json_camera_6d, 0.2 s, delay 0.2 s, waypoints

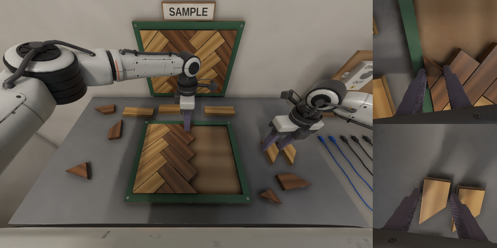R 341 91 531, 0 62 78, 100 -6 5, 57. L 3 4 580, 0 70 72, -1 72 -70, 33. Base. Head 0 52. Camera 499, 0 -62 -78
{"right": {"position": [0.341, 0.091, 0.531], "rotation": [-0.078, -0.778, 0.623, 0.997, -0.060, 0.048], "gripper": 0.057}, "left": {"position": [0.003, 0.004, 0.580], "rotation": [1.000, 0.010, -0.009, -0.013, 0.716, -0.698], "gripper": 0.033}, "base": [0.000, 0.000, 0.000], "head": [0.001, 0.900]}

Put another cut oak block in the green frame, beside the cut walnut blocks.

{"right": {"position": [0.341, 0.091, 0.531], "rotation": [-0.077, -0.779, 0.623, 0.997, -0.060, 0.048], "gripper": 0.014}, "left": {"position": [0.003, 0.004, 0.580], "rotation": [1.000, 0.011, -0.009, -0.014, 0.720, -0.694], "gripper": 0.040}, "base": [0.000, 0.000, 0.000], "head": [-0.001, 0.899]}
